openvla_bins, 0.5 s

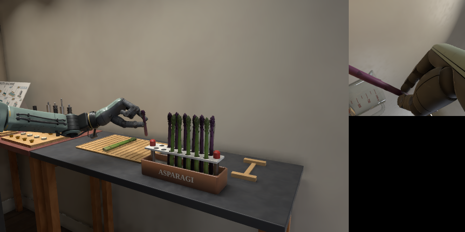R -123 18 963, 92 36 -13, 38 -86 33, 0, tips 19 43 148, 22 68 150, 8 53 78, -13 51 69. Base. Camera 354, 0 -98 -18

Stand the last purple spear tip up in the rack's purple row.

148 115 99 91 107 96 0 128 128 128 128 128 128 128 128 128 128 128 128 128 128 128
